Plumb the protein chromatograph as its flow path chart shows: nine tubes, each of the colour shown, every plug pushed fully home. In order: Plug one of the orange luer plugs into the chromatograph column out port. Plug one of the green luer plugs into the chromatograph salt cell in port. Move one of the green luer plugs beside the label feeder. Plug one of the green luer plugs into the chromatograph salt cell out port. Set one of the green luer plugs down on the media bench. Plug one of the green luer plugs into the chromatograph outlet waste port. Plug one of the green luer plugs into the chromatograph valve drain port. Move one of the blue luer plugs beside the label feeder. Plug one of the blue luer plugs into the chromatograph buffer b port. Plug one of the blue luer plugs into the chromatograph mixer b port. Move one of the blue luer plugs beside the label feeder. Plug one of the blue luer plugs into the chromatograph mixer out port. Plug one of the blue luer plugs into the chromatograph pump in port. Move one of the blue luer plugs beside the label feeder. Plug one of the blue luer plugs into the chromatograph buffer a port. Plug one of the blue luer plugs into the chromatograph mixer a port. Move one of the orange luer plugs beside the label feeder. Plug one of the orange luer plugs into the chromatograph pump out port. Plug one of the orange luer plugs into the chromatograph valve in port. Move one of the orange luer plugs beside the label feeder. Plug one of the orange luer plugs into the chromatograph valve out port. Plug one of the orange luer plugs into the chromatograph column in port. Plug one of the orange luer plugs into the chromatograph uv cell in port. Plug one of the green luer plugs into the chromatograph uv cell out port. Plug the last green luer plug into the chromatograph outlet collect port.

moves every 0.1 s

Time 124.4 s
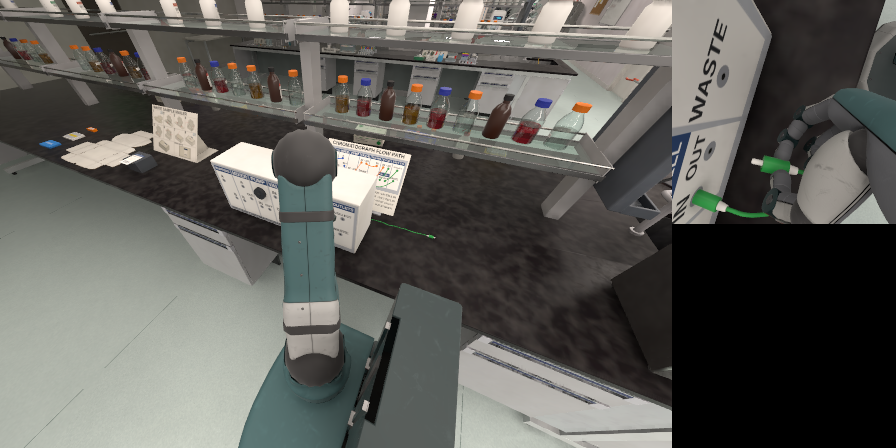C545 R484675397459552575551581472001t516535607i523556608m507546562e490544329 E434546

hold
hold
hold
hold
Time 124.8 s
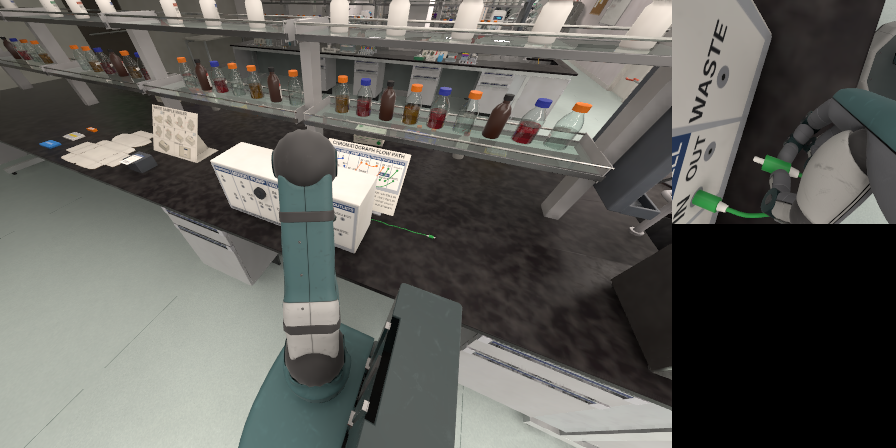C545 R484675397459552575551581472001t517534606i519556608m507546562e490544329 E434546

hold
hold
hold
hold
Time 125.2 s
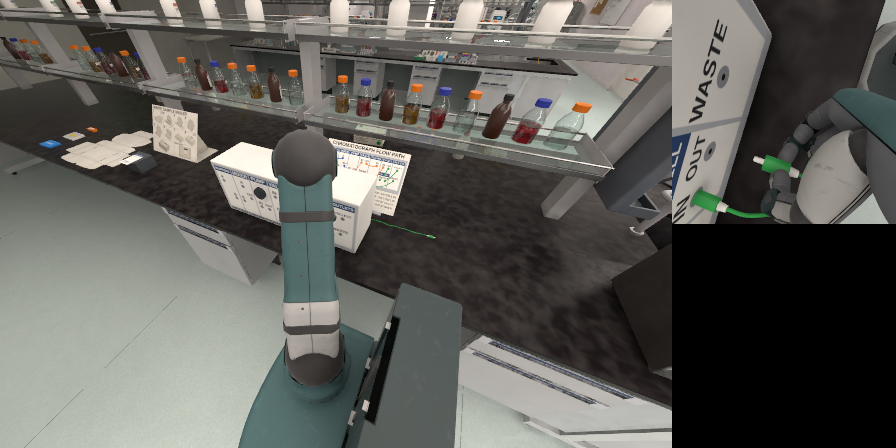C545 R484675397459552575551581472001t517534606i519556608m507546562e490544329 E434546

hold
hold
hold
hold
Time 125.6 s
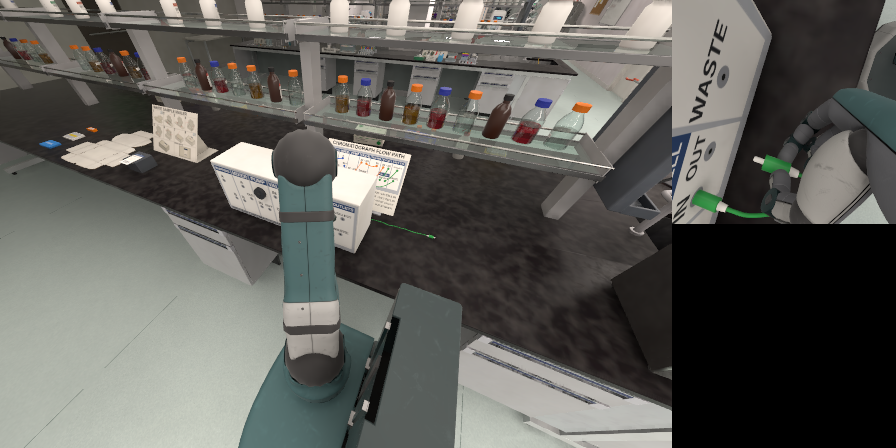C545 R484675397459552575551581472001t517534606i519556608m507546562e490544329 E434546

hold
hold
hold
hold
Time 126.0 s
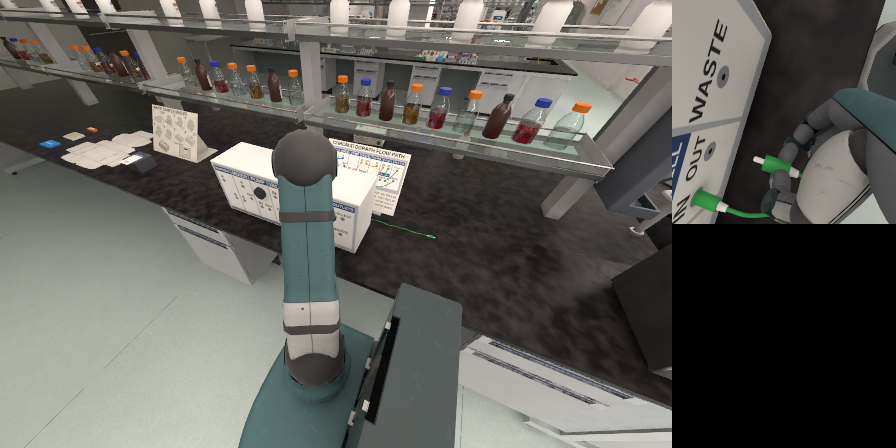C545 R484675397459552575551581472001t517534606i519556608m507546562e490544329 E434546

hold
hold
hold
hold
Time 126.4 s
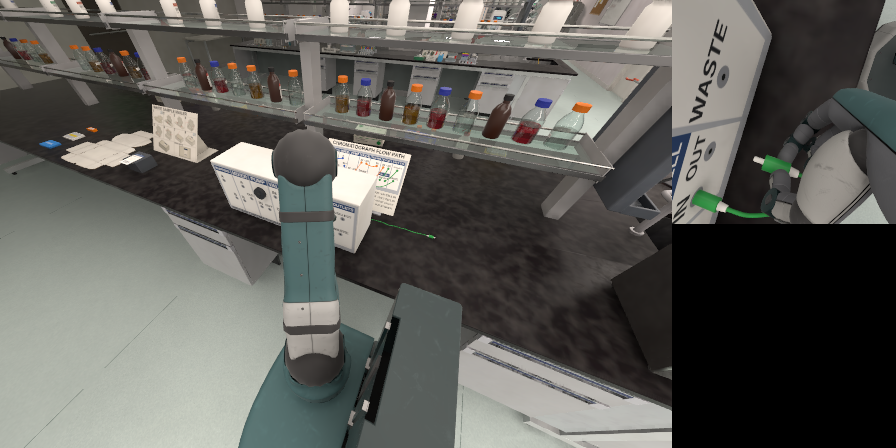C545 R484675397459552575551581472001t517534606i519556608m507546562e490544329 E434546

hold
hold
hold
hold
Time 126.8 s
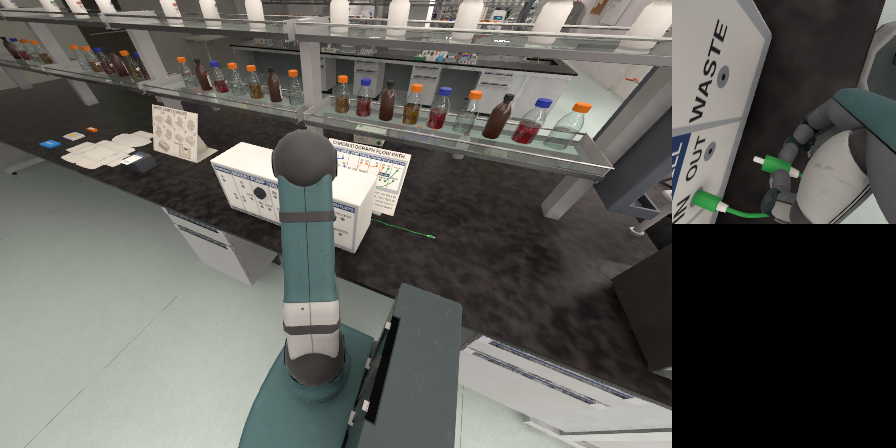C545 R484675397459552575551581472001t517534606i519556608m507546562e490544329 E434546

hold
hold
hold
R500500501499500500500
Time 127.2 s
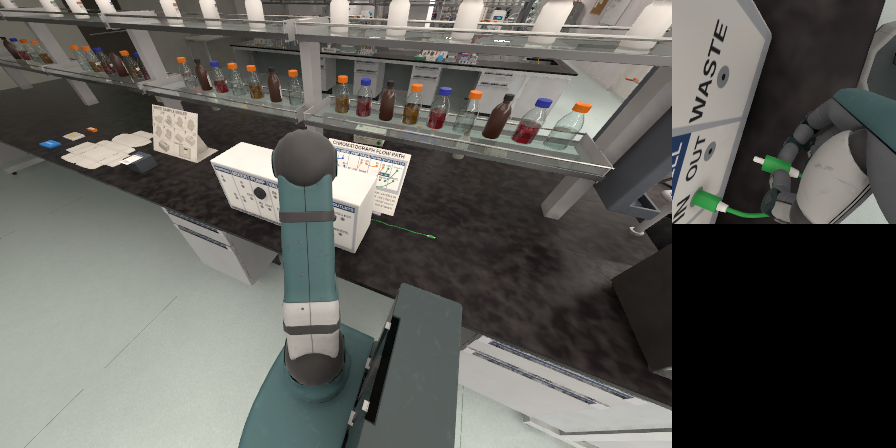C545 R484675397459552575551581472001t517534606i519556608m507546562e490544329 E434546

R501501508498500500500
R501502515497500500500
R502501518497500499500t503509495i501493496m500500501
R504500517498499499500
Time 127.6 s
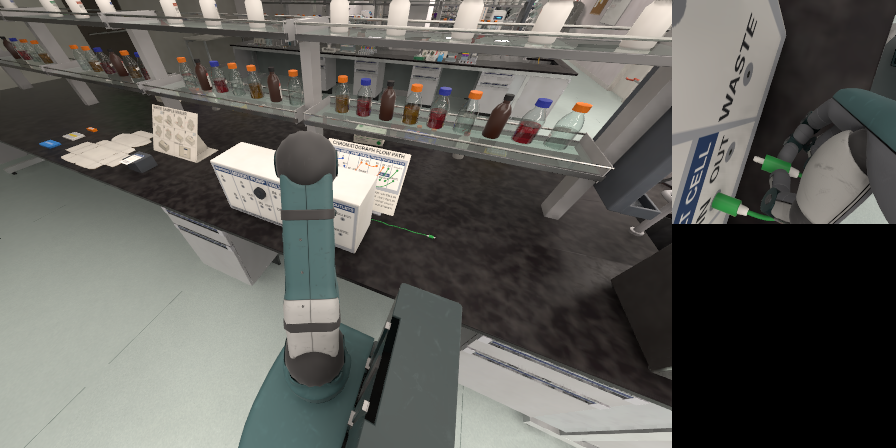C545 R485676403459555573552580469001t517535606i519556608m507546562e490546331 E434546

R504500513
R504501510499500500500
hold
R501500501500500500500
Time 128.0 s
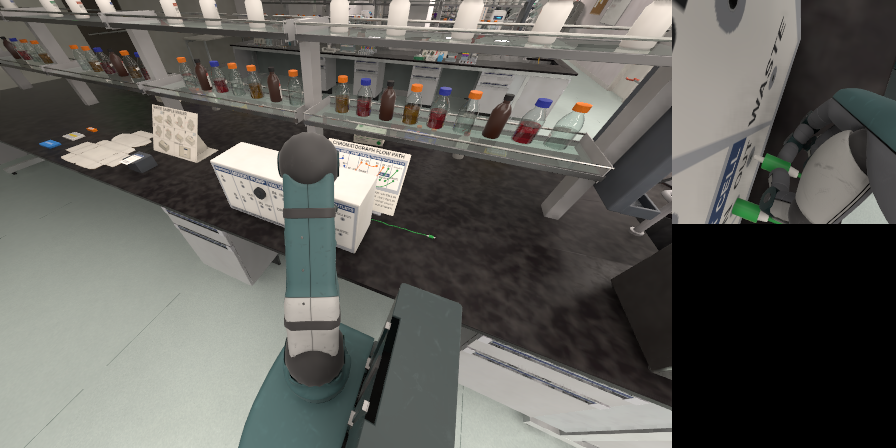C545 R486676406459556572552579468001t518535606i519557608m507546563e490547333 E434546

hold
R500499500
hold
hold
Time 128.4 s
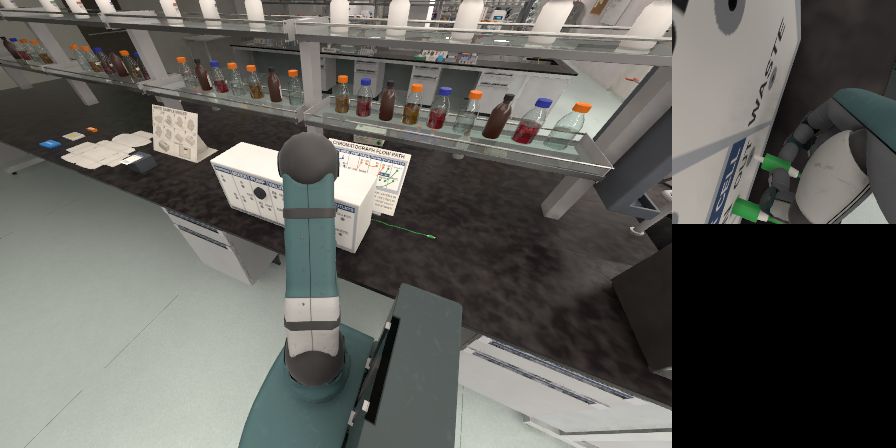C545 R486676406459556572553579468001t518535606i519557608m507546563e490547333 E434546

hold
hold
hold
hold
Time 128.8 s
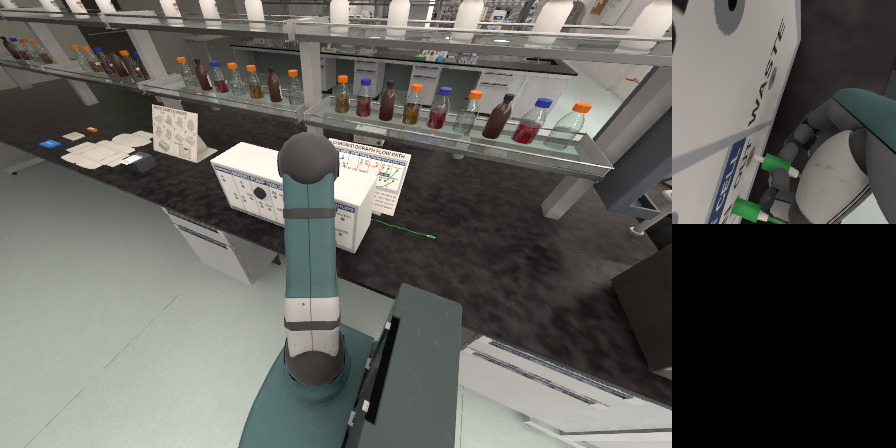C545 R486676406459556572553579468001t518535606i519557608m507546563e491547333 E434546

hold
R500500500500498499500
R500500500500496498500
R501500500500496498500
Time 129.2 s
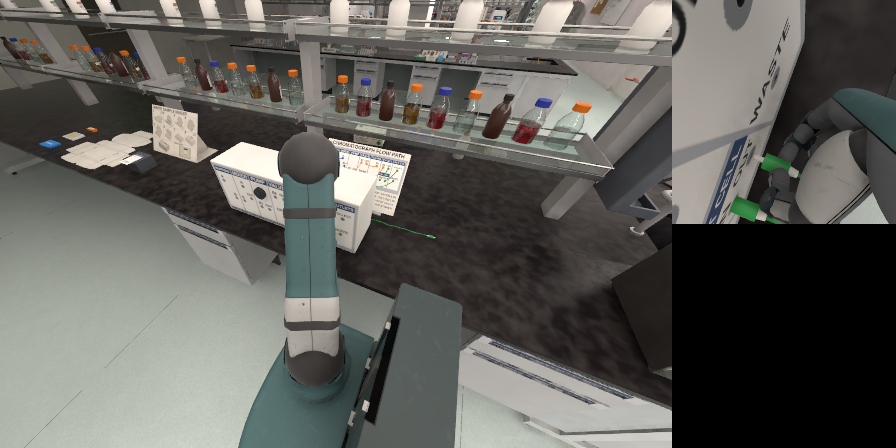C545 R486676406457557571555578470001t518535606i519557608m507546563e491547333 E434546

R501500501
R501500502
R501500503
hold
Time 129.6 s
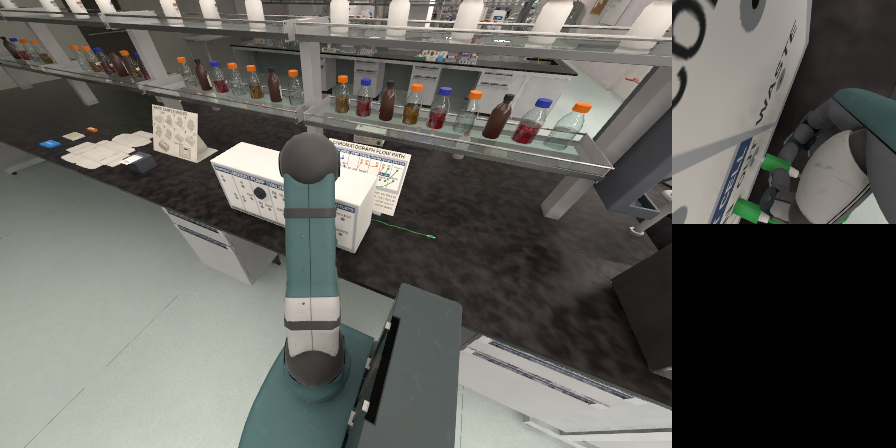C545 R486676407457557570556578471001t518535606i519557608m507546563e491547333 E434546

R501500502
R501500502
Ri501491495
Rt502511495i501490494
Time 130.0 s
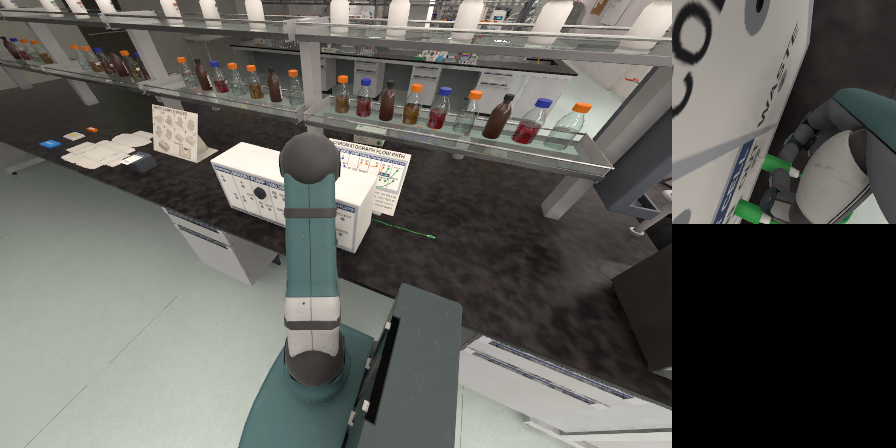C545 R487676407457557570556578471001t518535606i519556608m507546563e491547334 E434546

Rt502513493i502488493
Rt503515492i503487492
Rt503517490i503485490
R500499503t503518490i503484490
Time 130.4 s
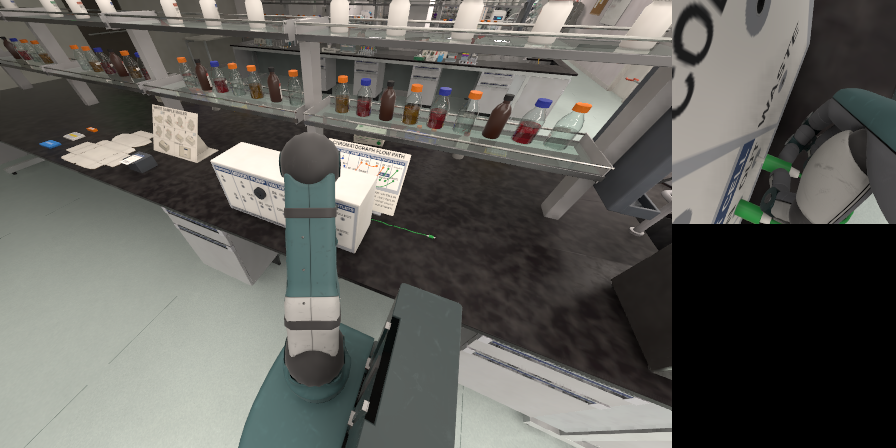C545 R487676407457557570556578471001t517535606i519556608m507546563e491547334 E434546

R501499504502501500500
R501499505504501501500i503483489
R501499506504501501500
R502499507503501500500
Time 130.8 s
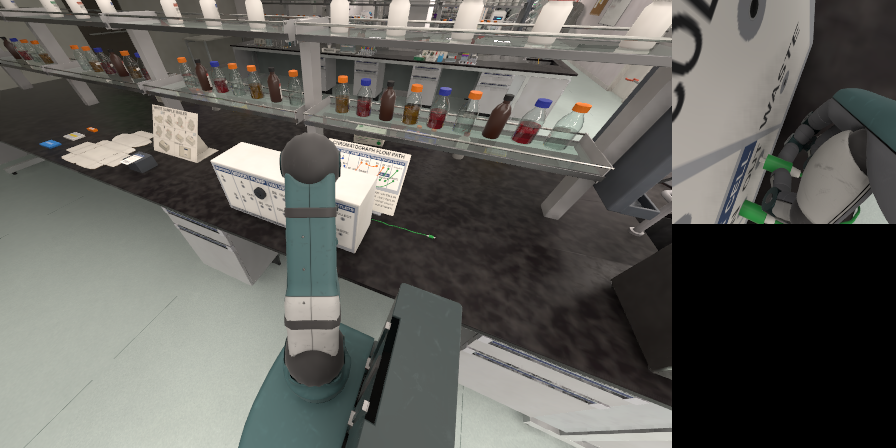C545 R487676408458554573555579473001t517535606i519557608m507546563e491548334 E434546

R502499508
R502499508
R502499509501500500500
hold
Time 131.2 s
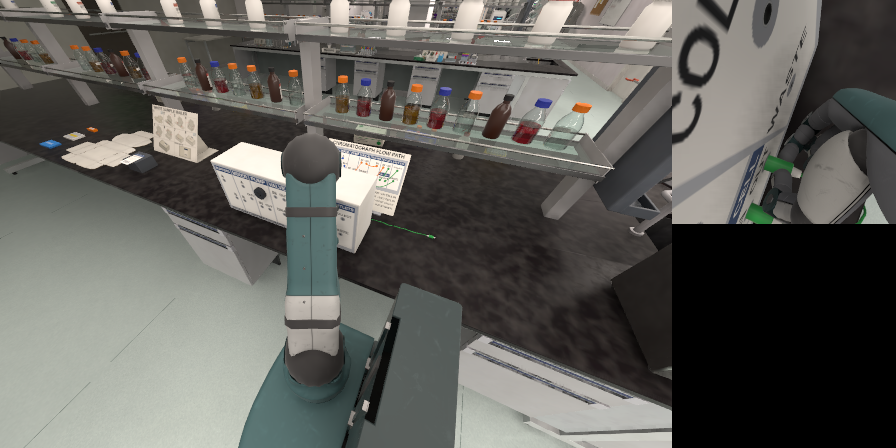C545 R488676410458553574555579474001t516535606i519557608m507546563e492548335 E434546

hold
hold
R500499504
R500499502t504513493i503487492
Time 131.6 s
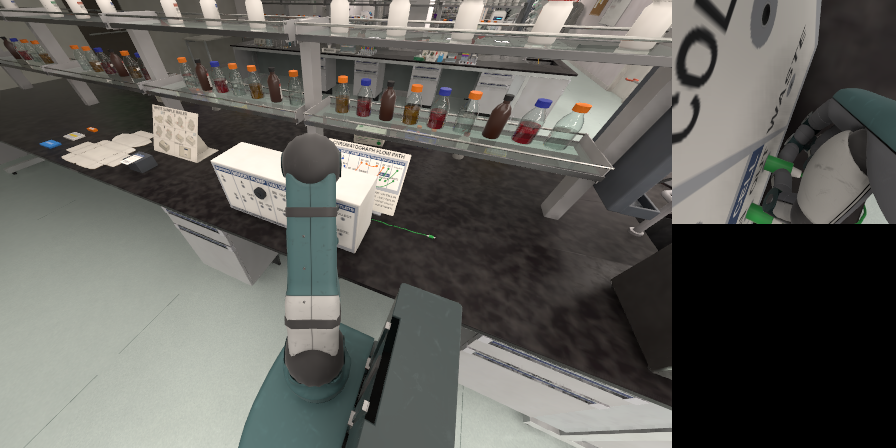C545 R488676410458553574555579474001t516535606i519557608m507546563e492548335 E434546

Rt501505498i501495498
Rt500499500i500501500
Rt500496501i500503500
Rt500495501i500505500
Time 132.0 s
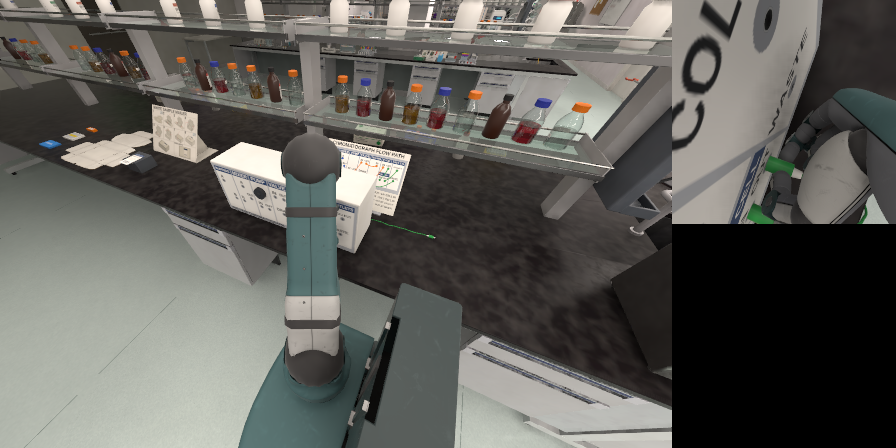C545 R488675410458553574555580474004t516533606i518559608m507546563e491548334 E434546

Rt501493500i499509499m500499505
Rt501496500m500498507
Ri499504500m500498507
Rm499500506
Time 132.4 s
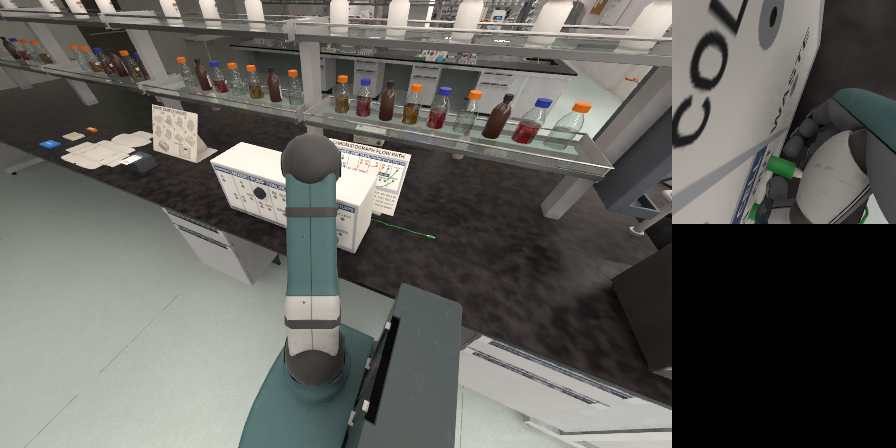C545 R488675410458553574555580474012t517528607i517567608m507543570e491548335 E434546

Ri500499500m499500505
R500500499i500499500
R500498496m500500502
R501496492
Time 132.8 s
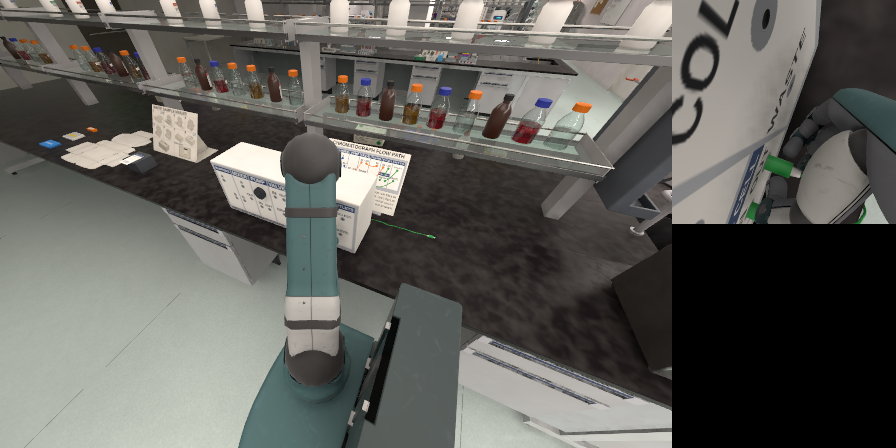C545 R488675409458553574555580474012t517528607i517566608m506543574e491548334 E434546

R503493484
R502489477
R495479474501496499500
R485469475502492498500
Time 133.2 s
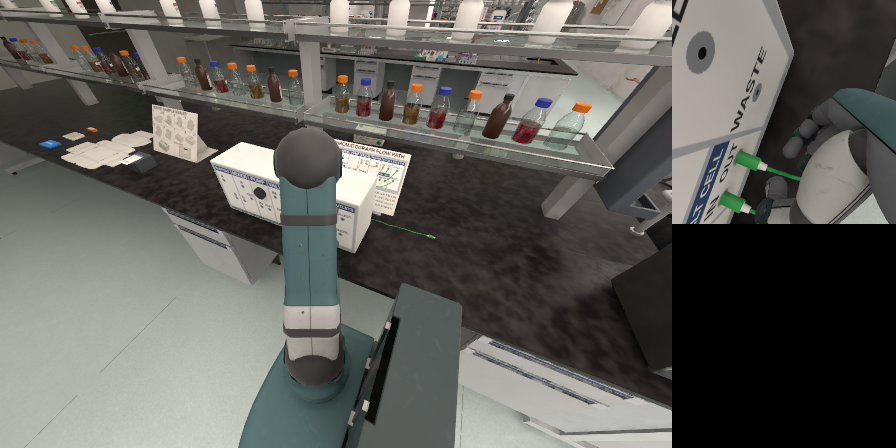C545 R487668399456553573557579477012t517528607i517566608m506544574e491542326 E434546

R477463478503488497500
R473462482504485496500
R472464486504483495500
R471468489504483495500
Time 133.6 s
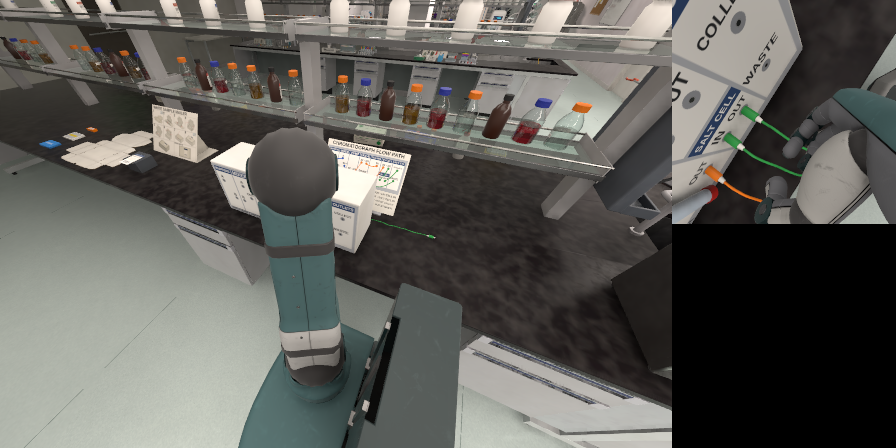C545 R476652392445552565565576495012t517528607i517566608m506544574e490534306 E434546

R473474492505483495500
R476480495505484494500
R478485498505484494500
R479489500505484493500
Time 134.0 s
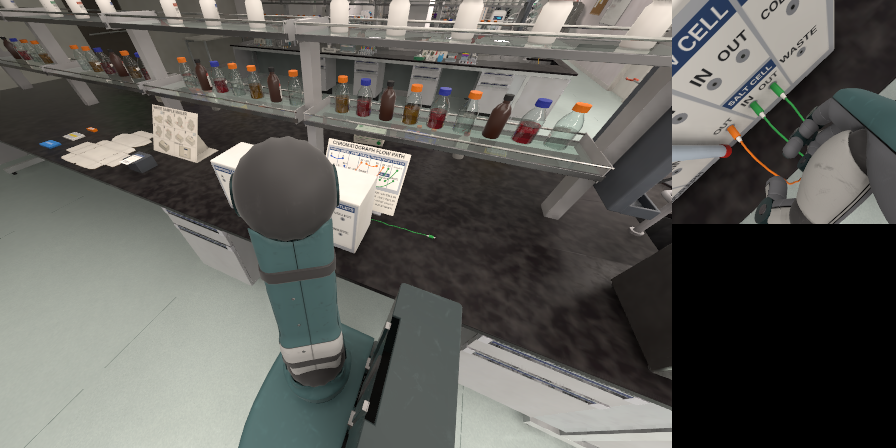C545 R467644389435553554570569516012t517528607i517566608m506544574e490532296 E434546

R481492502506484493500
R482493503506484493500
R483495503506485493500
R483496504506485493500
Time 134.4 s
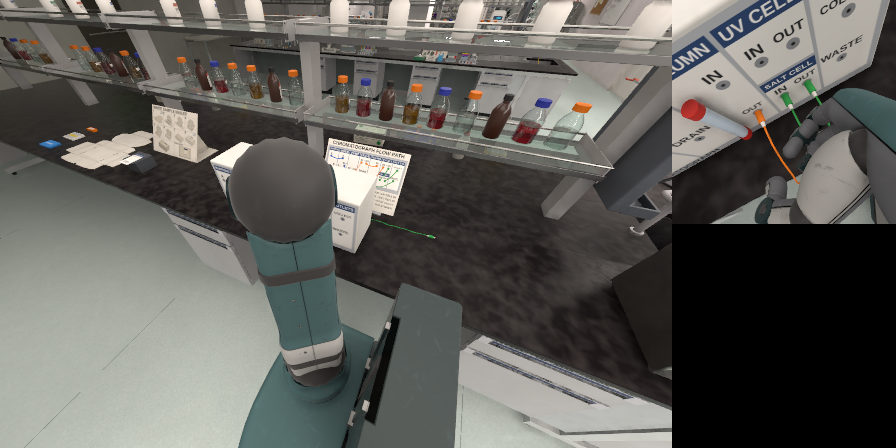C545 R459642390430556544571559539012t517528607i517566608m506544574e489532295 E434546

R484498505506485492500
R484499506506485492500
R485499506507485492500
R485500506507486492500
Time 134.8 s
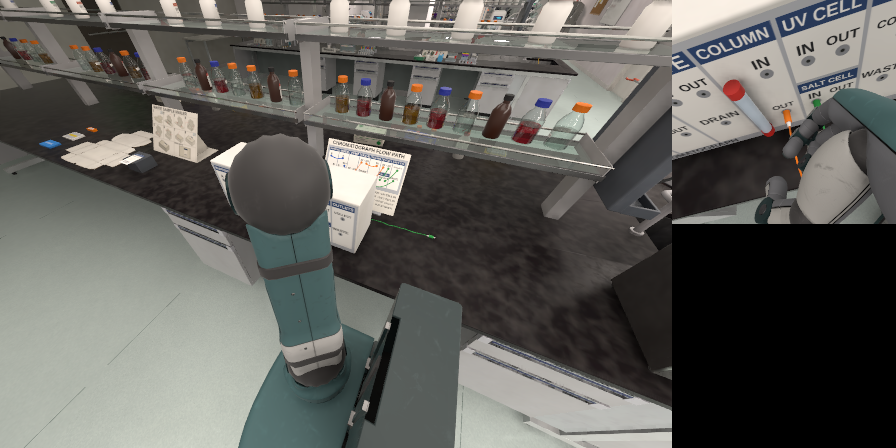C545 R453641392428561533567546559012t517528607i517566608m506544574e488533298 E434546

R485500506507486492500
R485500506507486491500
R486500506507486491500
R485501506507486491500
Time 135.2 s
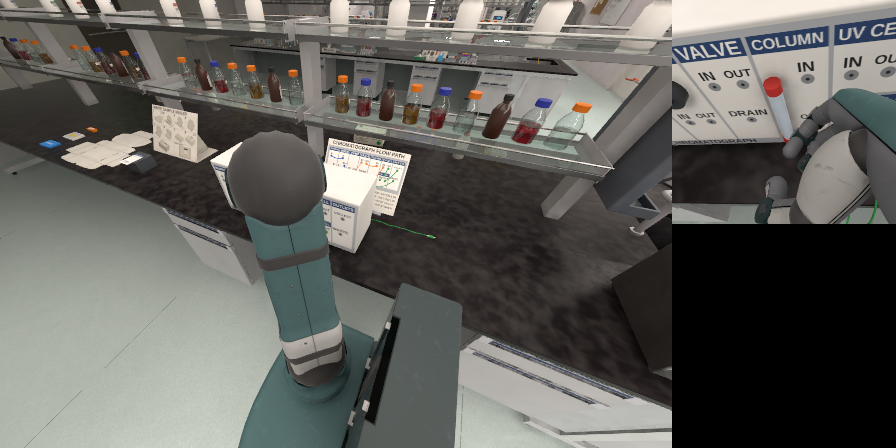C545 R447642395431568525557531576012t517528607i517566608m506544574e486533302 E434546

R485501506507486491500
R485500506508487491500
R485500505508487491500
R485500505508487491500
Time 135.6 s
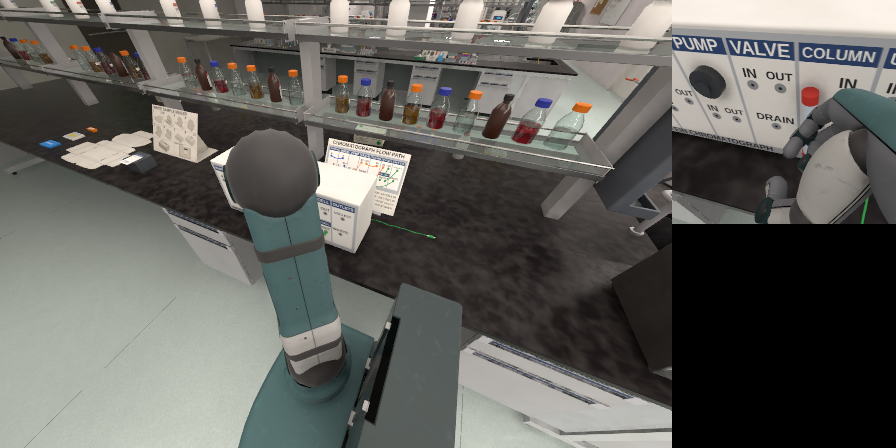C545 R441642397436574519543514589012t517528607i517566608m506544574e484534305 E434546

R486500506507488492500
R487501505507489492500
R489500504506491494500
R492500502504493495500
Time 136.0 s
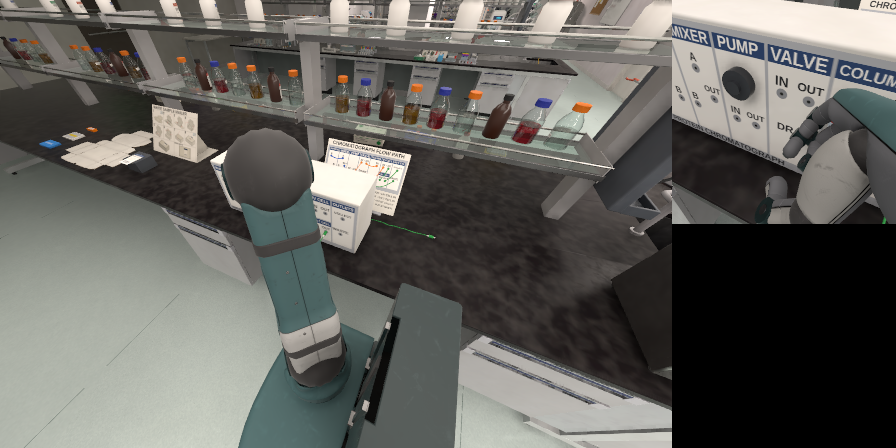C545 R436643399442579517531502595012t517528607i517566608m506544574e482536308 E434546

R495500501
hold
hold
hold
B498500500
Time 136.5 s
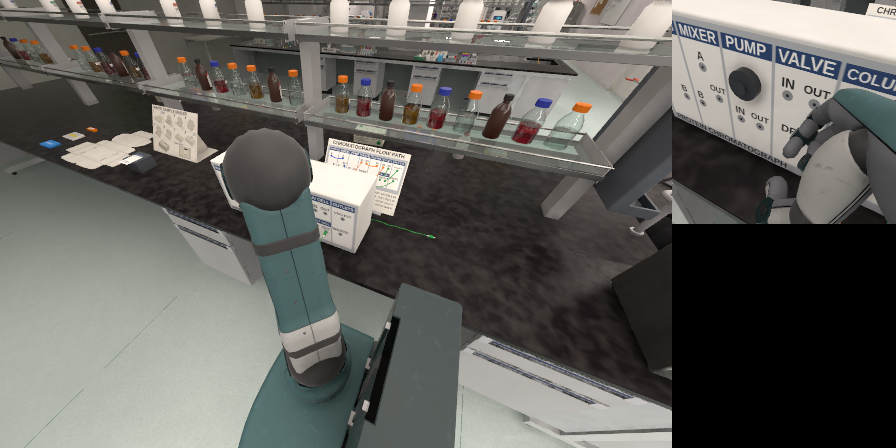C545 R436643399442580517529500596012t517528607i517566608m506544574e482536309 E434546

B491500500
B482500499
B472500498
B462500498
